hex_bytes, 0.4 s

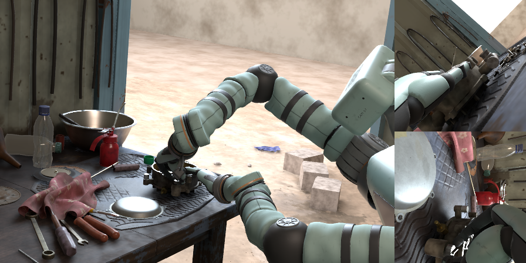R -6 487 1442, 34 82 46, -80 0 60, 8, tips 13 25 104, 13 54 105, 5 36 62. L 39 536 1468, -41 78 47, 52 62 -58, 20, tips 58 -74 73, 26 -103 96, 4 -110 101. Camera 545, 2 25 97, 100 -9 0

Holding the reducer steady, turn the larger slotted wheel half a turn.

7FE81082196F7F7A0DE75800800800800800800800800800800800800800800800EFE800800800800800800800800800
